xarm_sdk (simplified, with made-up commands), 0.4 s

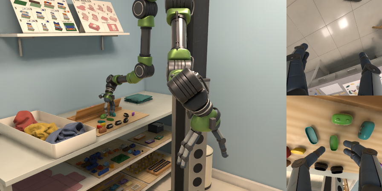R 278 -468 69, 0 0 -100, -66 -75 0, 46, tips 0 -32 145, 12 31 147, -12 31 146. L 253 740 270, 0 0 -100, -100 0 0, 126, tips 0 75 145, 12 -74 147, -12 -74 147. Base. Camera 662 1355 632, -33 -92 -23, -94 34 -1
right.set_servo_cartesian([278.1, -468.2, 69.2, -180.0, 0.0, -41.6])
right.set_gripper_position(311)
right.move_thumb(0.0, -32.1, 145.4)
right.move_index(11.5, 31.2, 146.6)
right.move_middle(-11.5, 31.2, 146.4)
left.set_servo_cartesian([252.5, 740.5, 270.3, 179.9, -0.1, -90.0])
left.set_gripper_position(850)
left.move_thumb(0.0, 75.2, 145.4)
left.move_index(11.5, -74.1, 146.5)
left.move_middle(-11.5, -74.1, 146.5)
base.move(0.0, 0.0, 0.0)

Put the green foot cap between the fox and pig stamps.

right.set_servo_cartesian([272.6, -463.4, 59.6, -180.1, 0.0, -46.1])
right.set_gripper_position(313)
right.move_thumb(0.0, -31.5, 145.3)
right.move_index(11.5, 31.3, 146.5)
right.move_middle(-11.5, 32.0, 146.2)
left.set_servo_cartesian([253.3, 740.1, 270.4, 179.9, -0.1, -90.0])
base.move(0.0, 0.1, 0.0)
